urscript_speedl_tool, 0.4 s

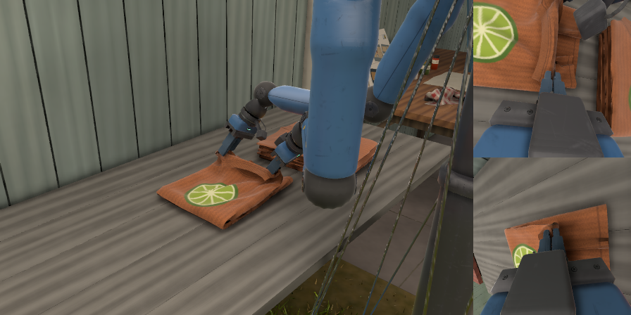R -35 573 1268, -55 83 0, 62 42 66, 7. L 110 567 1141, -40 78 48, 69 -9 72, 6. Base. Camera 652, 0 42 91, 100 0 0

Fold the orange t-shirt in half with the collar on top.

speedl(in_tool([0.001, 0.030, 0.005, 0.01, -0.02, 0.02]), a=5) # right
rq_move(239) # right
speedl(in_tool([-0.011, 0.022, 0.016, 0.01, 0.01, 0.01]), a=5) # left
rq_move(238) # left
set_base([0.000, 0.000, 0.000])
